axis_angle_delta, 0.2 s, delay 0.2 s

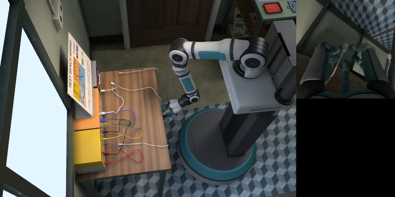R 445 -64 653, 74 9 -67, 16 94 31, 38, tips 0 -27 147, 26 -8 147, 16 22 146, -16 22 147, -25 -8 147. Base. Camera 626 781 2360, -5 -49 -87, -99 11 0

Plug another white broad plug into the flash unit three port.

position: 0.1 -0.4 -0.5; rotation: -0.19 0.24 0.95 18.6; gripper: 3.8; thumb: 0.0 0.0 0.0; index: 0.0 0.0 0.0; middle: 0.0 0.0 0.0; ring: 0.0 0.0 0.0; little: 0.0 0.1 0.0
base: 0.0 0.0 0.0
